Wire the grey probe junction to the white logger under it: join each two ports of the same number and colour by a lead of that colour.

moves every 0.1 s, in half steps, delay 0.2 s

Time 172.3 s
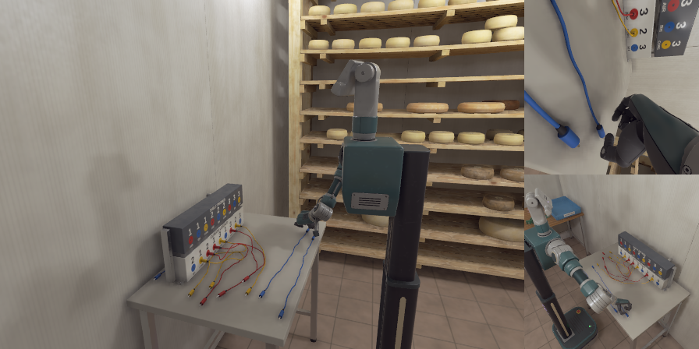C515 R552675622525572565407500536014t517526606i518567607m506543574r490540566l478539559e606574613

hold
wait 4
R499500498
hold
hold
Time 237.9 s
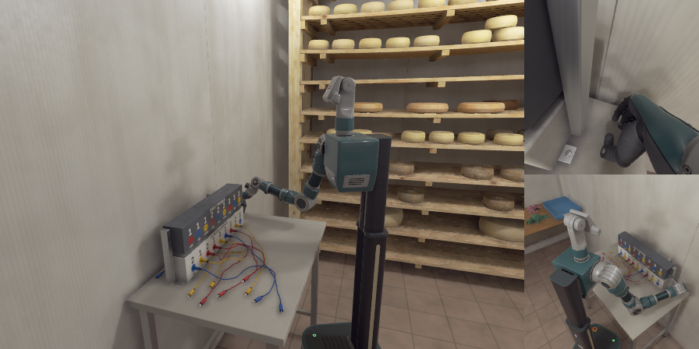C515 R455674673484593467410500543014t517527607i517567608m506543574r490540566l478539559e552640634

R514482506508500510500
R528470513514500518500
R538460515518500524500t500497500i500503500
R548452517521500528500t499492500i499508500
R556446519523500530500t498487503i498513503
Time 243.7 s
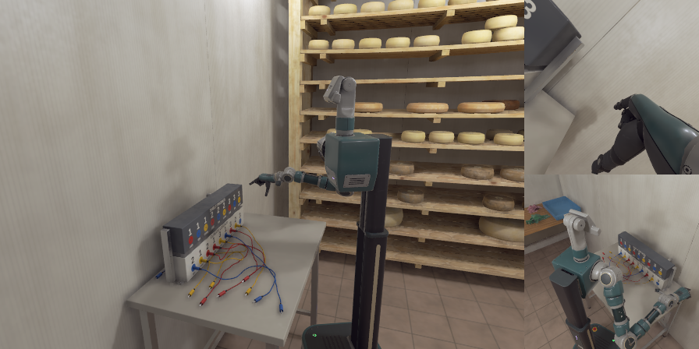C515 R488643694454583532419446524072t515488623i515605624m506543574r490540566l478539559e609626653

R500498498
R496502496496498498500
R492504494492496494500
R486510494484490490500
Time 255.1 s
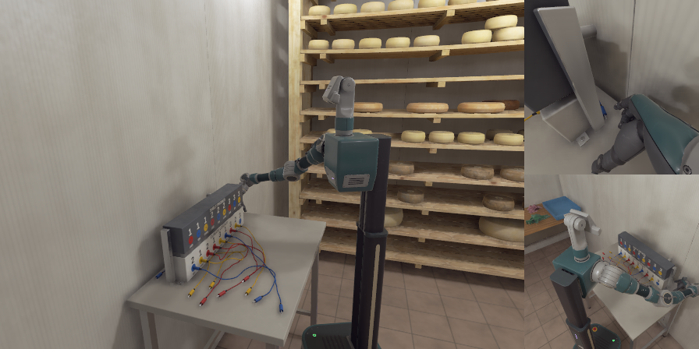C515 R453671669518579442403506478072t515488623i515605624m506543574r490540566l478539559e537608668

R502500492522472516500
R502502492520472516500
R502502492520472516500
R500502488520472516500
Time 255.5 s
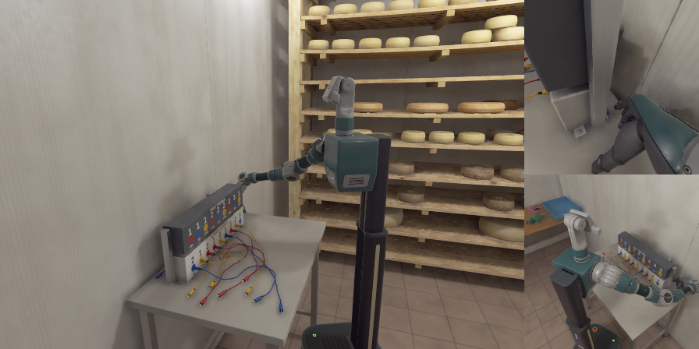C515 R453672668519589458409500459072t515488623i515605624m506543574r490540566l478539559e536608668

R498502484516478512500
R496502478512484510500
R494504474510488508500
R493504472508490506500
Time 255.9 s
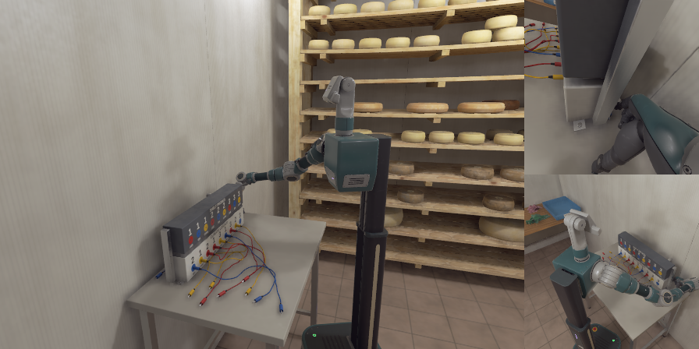C515 R452673667515595473418497443072t515488623i515605624m506543574r490540566l478539559e537608668

R494504476506492504500
R496502484504494504500
R500500492
R502498494
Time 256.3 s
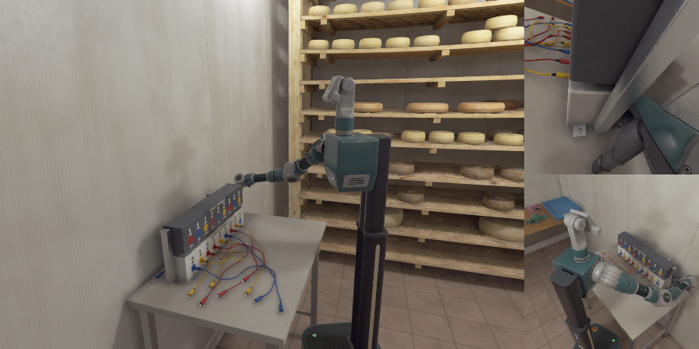C515 R450674662513597479422497437072t515488623i515605624m506543574r490540566l478539559e537610667

hold
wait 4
R502500496
R502504496
R504508498
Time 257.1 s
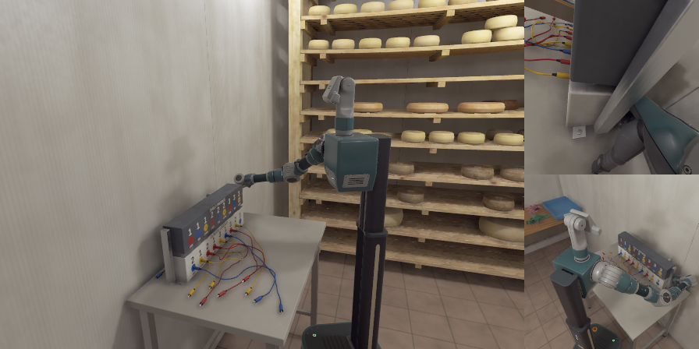C515 R450674662513597478423496437072t515488623i515605624m506543574r490540566l478539559e536610667

R504508498
R504508500
R506506502
R508502506
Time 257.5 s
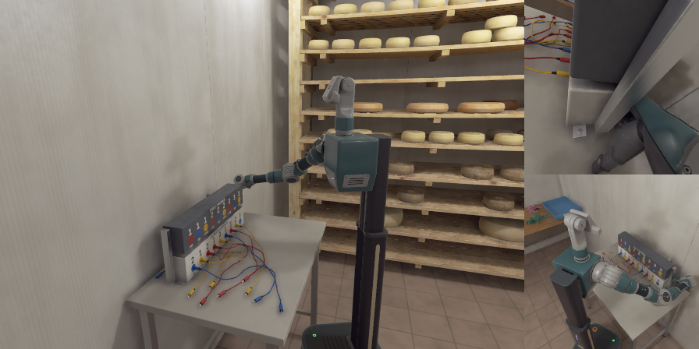C515 R449676661513597478423496437072t515488623i515605624m506543574r490540566l478539559e536610666

R510500512
R514498516
R514498518
R514498520
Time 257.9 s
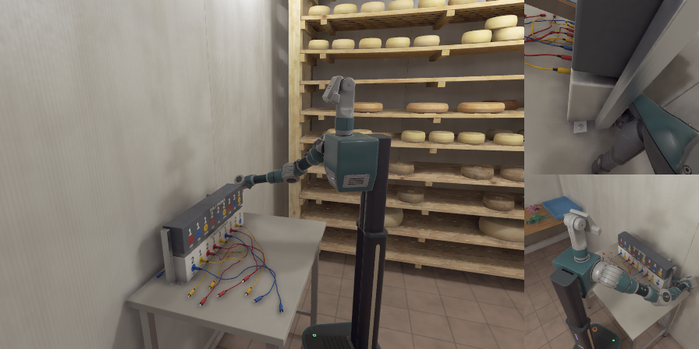C515 R450677663513597479423496436072t515488623i515607623m506543574r490540566l478539559e536610666

R514498520
R514498520i500498500
R514498518i500498501
R512498514
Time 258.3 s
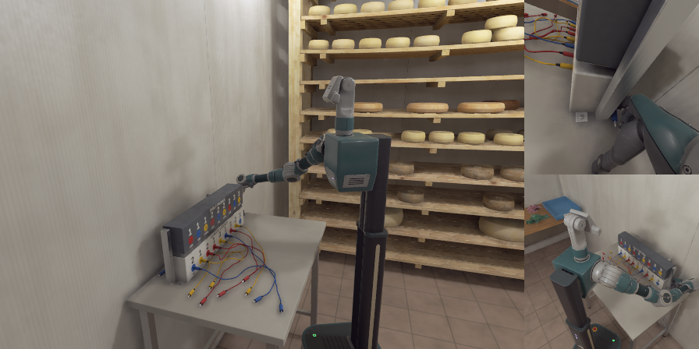C515 R452677667512597479423496436072t515488623i515607623m506543574r490540566l478539559e537609667

R510498510
hold
R504498500
hold
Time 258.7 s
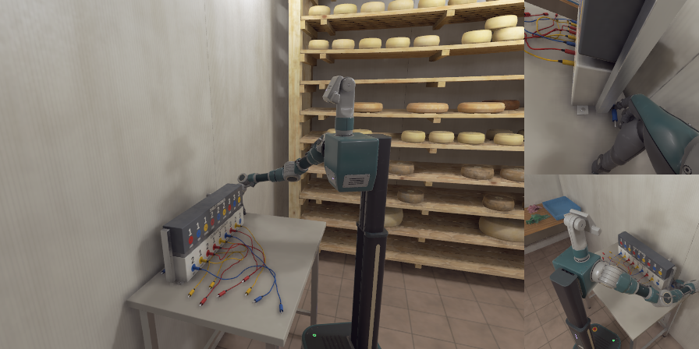C515 R454677671512597479423496436072t515488623i515606624m506543574r490540566l478539559e537609668

hold
hold
hold
hold
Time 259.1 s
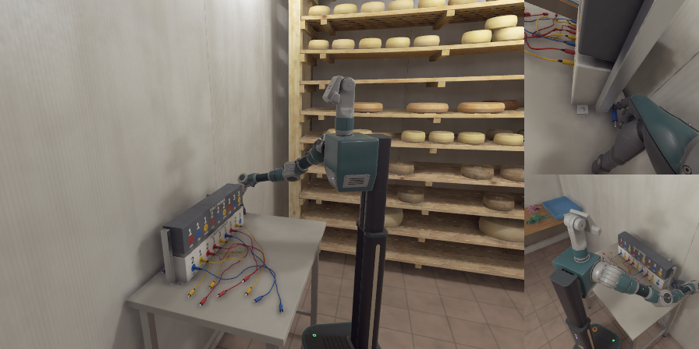C515 R454677671512597479423496436072t515488623i515605624m506543574r490540566l478539559e537609668

hold
hold
hold
hold
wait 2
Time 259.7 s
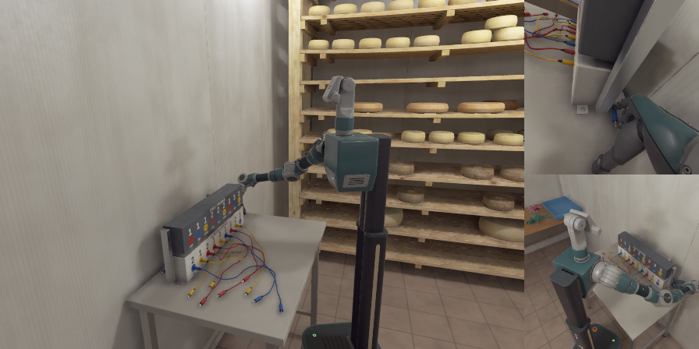C515 R454677671512597479423496436071t515488623i515605624m506543574r490540566l478539559e537609668

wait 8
Ri500500499
hold
hold
hold
Ri500500501
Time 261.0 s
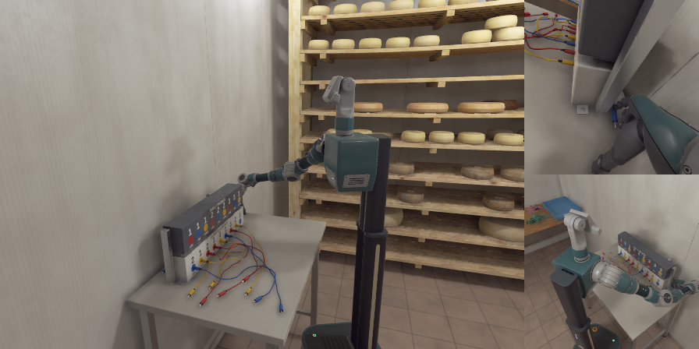C515 R454677671512597479423496436071t515488623i515605623m506543574r490540566l478539559e537609668

Ri500500501
R504498500
R506498502
R510496506
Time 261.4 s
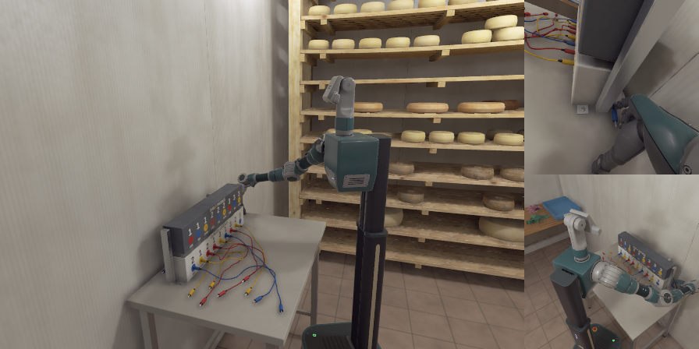C515 R454677671512597479423496436072t515488623i515606623m506543574r490540566l478539559e537609668

R516496510
R518498512
R522498514
R524498516
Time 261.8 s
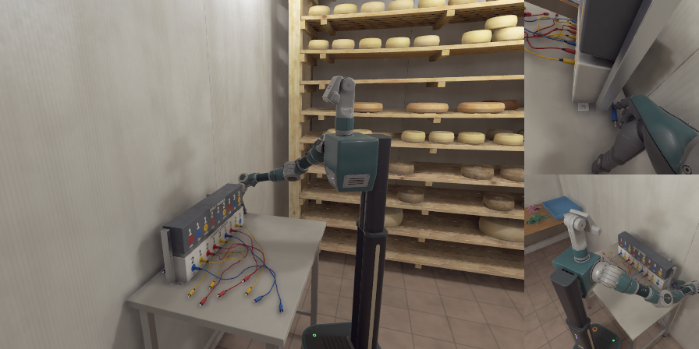C515 R455677673512597479423496437072t515488623i515606624m506543574r490540566l478539559e538608669

R524498516
R522496514t500508501
R518488510t500514501e510490512
R514482504t500515499e510488514
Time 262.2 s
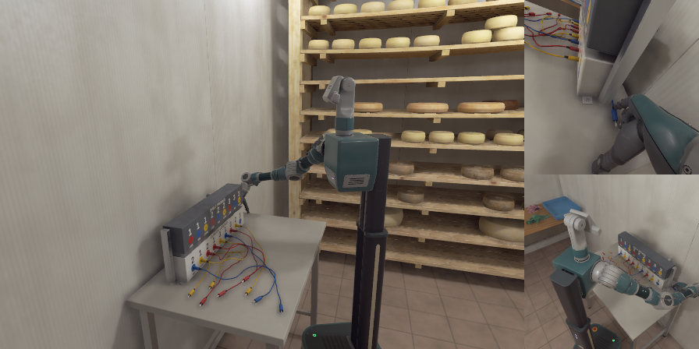C515 R460677677512597479423496437072t515488623i515606624m506543574r490540566l478539559e541608671

R506476500500506500500t500513493
R500478496498512500500t500514485
R496486494496524500500t501511485
R494496492496534498500t501510489
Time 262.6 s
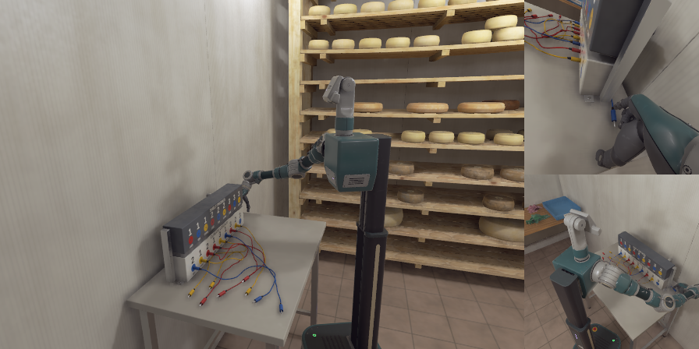C515 R462674679512597479422496438055t515505622i515606624m506543574r490540566l478539559e545606674

R496500492496538498500t502511495
R494498494496538500500
R494500492496538500500
R494500492496538500500t500502500
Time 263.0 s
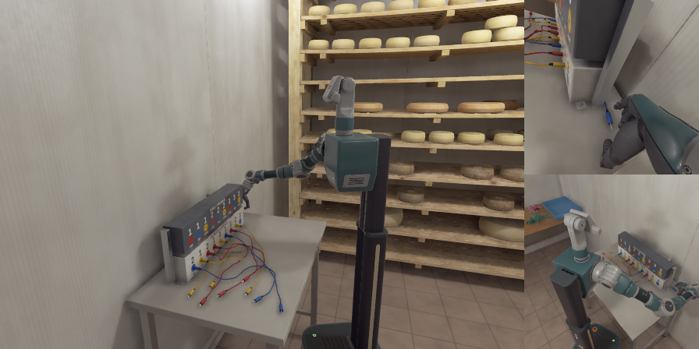C515 R460673678508596474410496456040t517519607i515606624m506543574r490540566l478539559e551607676

R494502492496538498500
R494500494496540498500t500502500
R494500492494540500500
R494502492494538500500t500498500
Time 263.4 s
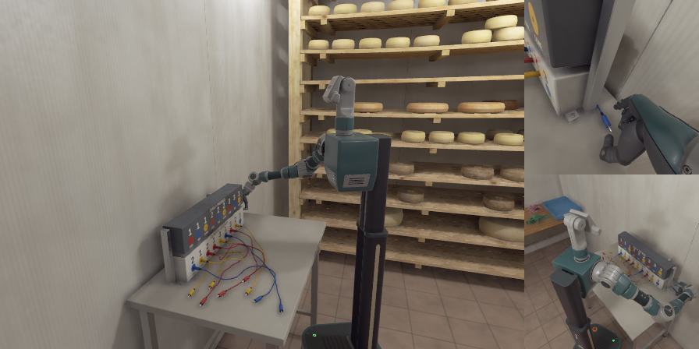C515 R459673677501595470402496482035t517524606i515606624m506543574r490540566l478539559e558607678

R494502492496538498500e512488510
R494500492496540498500e510484512
R494500492496540500500
R494502492494538500500t499497500
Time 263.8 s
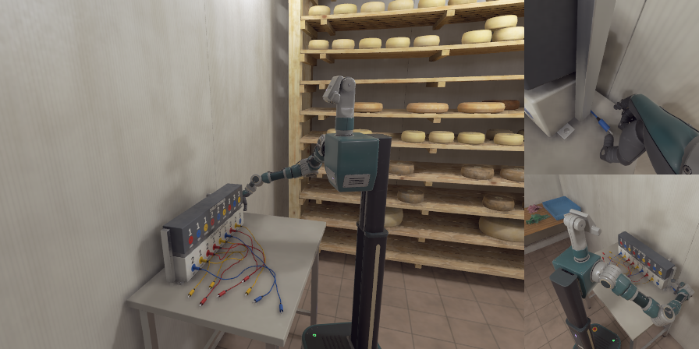C515 R456674675493594467401497511036t517524606i515606624m506543574r490540566l478539559e562606680

R496502492494538498500t500503499i500485504m500500499r500500499l501500499
R496502492496538498500t500497500i500498501m499500500r500500501l501500500
R496500494498534498500t500501500i500496501m499500500
R498500494498526500500i500496499m500500501r500500501
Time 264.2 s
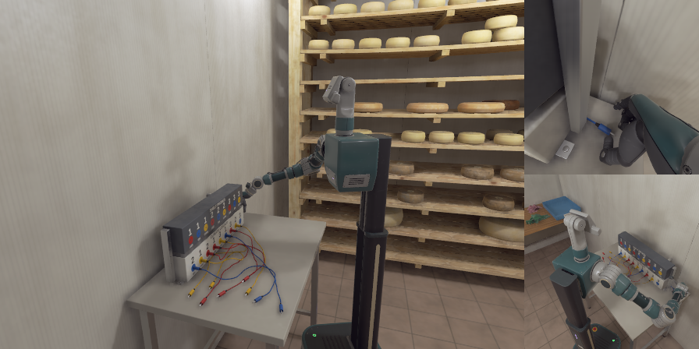C515 R455674674485593467407499538036t517522606i515603625m506543574r490540566l478539559e564605681

R500498496498514500500t500501500i500491499m501500500
hold
R500498498i500492490
Rt499495500i500488483
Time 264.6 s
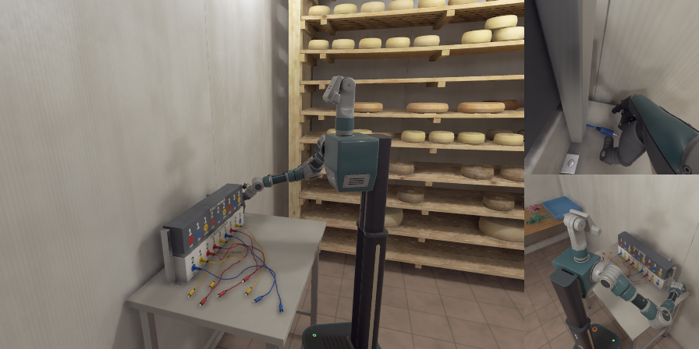C515 R454675674480593469416500554030t517523606i515592626m506543575r490540566l479539559e565610678

Ri501489484
Ri501490491
Rt500498500i501490497
Rt501504500i501495499r500500499
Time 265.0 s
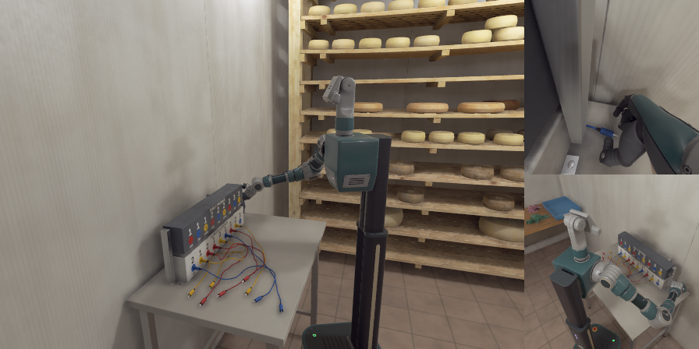C515 R453674674480593469416500554026t516520606i516578610m507543574r490540566l479539559e565610678

Rt502519495i502487494m500500498r500500497l500500498
Rt500501500i500498500m499500500r500500499l500499500
Rt500499501i500499502r500500501l500500501
Rt500497502m500500501
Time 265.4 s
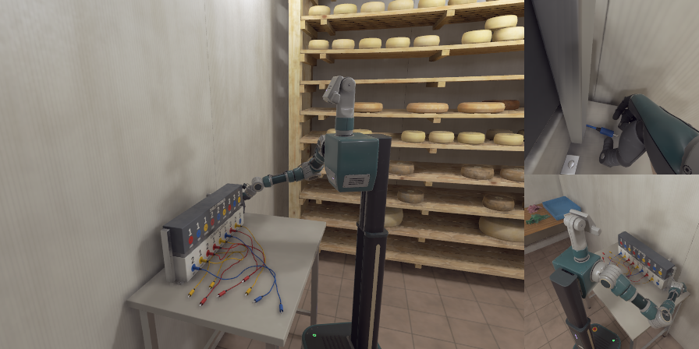C515 R453675674480593469416500554017t517524606i517568606m507543574r490540565l479539559e565610678

hold
Rt501504499i501495498
Rt502514495i503485493m500500497r500500497l500500498
Rt500501500i500501500m500500501r500500499l500499500
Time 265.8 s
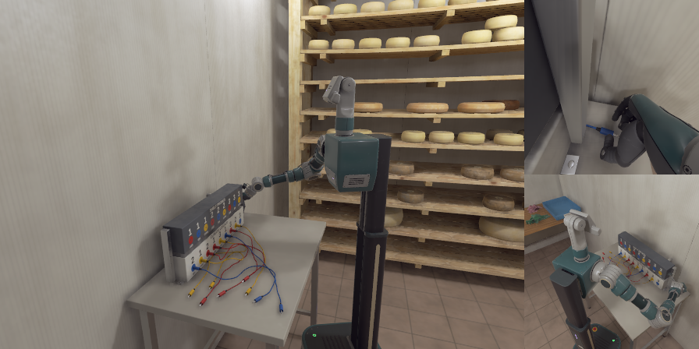C515 R453675674480593469416500554015t517526606i517568608m506543574r490540566l479539560e565610678

R500504498500498500500i499505502m500500501
R500514496500492500500t499493503r500500501l500500501
R500522496500490502500i499503501r500500501
R498526496500490502500
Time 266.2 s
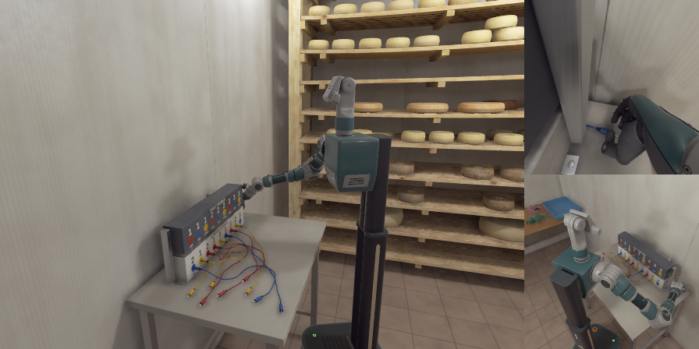C515 R453675674480593468416500554008t517530605i518564607m506543574r490540565l479539559e565610678

R500528496
R502524498
R502518498
R502510498
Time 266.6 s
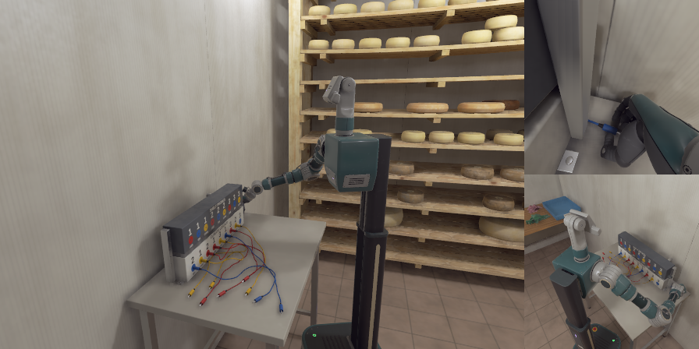C515 R453680673482593467413500548013t517527607i517567608m506543574r490540566l478539560e563611677

Rt500505500i501495500
R502506498
R502504498
Ri500495500
